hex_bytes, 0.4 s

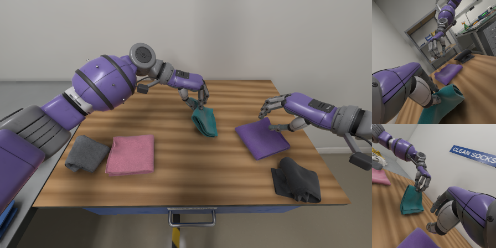R 236 318 279, -31 88 36, -57 -48 67, 26, tips 15 26 124, 21 67 125, 4 68 125, -13 67 122. L 45 342 369, 36 93 -2, -93 36 6, 5, tips 15 -31 125, 22 -50 126, 4 -52 126, -13 -47 122. Base. Head 0 50. Camera 1254, 0 77 64, 100 0 0

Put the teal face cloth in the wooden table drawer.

800800800800800800B9F80080080080080080080080080080080080085889C5DC88E7ED7C8FFF800800800800800800800800800800800800800800800800800
